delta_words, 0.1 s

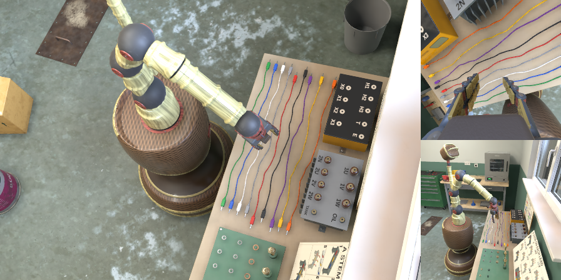R -76 1665 658, 16 97 19, -68 25 -69, 61. Camera 1788, -15 92 37, 99 17 0

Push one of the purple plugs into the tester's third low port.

R right 34 down 9 away 52 tipaway 6 cw 13 tipleft 1 close 40
